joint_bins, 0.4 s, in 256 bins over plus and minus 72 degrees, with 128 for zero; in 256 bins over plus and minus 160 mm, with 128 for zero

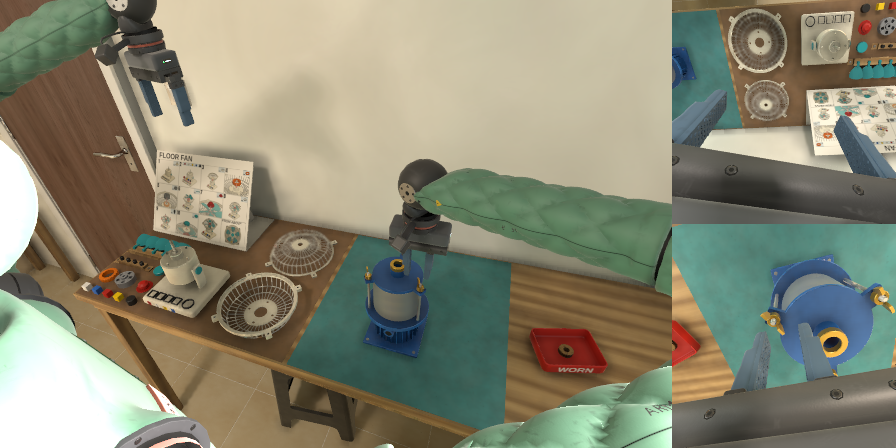R joints 107 47 -107 122 -83 80 -119, 640 -151 1026, 0 1 -100, -21 98 0, 30. L joints 138 69 -102 124 123 -107 54, 515 350 1334, 0 0 -100, 8 100 0, 110. Torso joints 666. Base. Camera 107 -363 1571, 64 49 -59, 56 -82 -8

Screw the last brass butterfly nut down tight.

128 128 128 128 128 128 128 70 128 128 128 128 128 128 128 255 128 128 128 128
